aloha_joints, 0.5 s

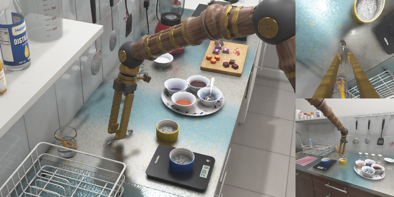R joints -27 34 90 16 53 -84, 822 486 903, -5 22 -97, -98 -21 0, 24. Camera -357 951 1951, 73 -37 -58, -44 -90 2
[-0.471, 0.601, 1.572, 0.272, 0.927, -1.472, 0.17]

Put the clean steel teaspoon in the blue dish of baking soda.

[-0.471, 0.617, 1.587, 0.278, 0.896, -1.483, 0.17]
